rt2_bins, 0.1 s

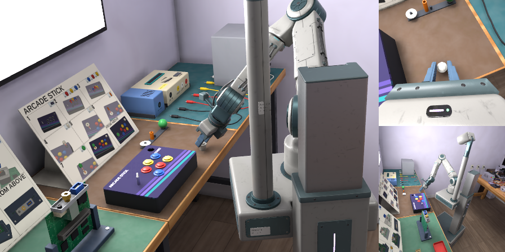R 384 296 34, 41 44 -80, 74 -68 0, 26. Base. Camera -1238 284 867, 90 3 -43, -1 -100 -9

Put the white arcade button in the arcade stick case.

0 127 129 137 128 128 128 208 128 128 128
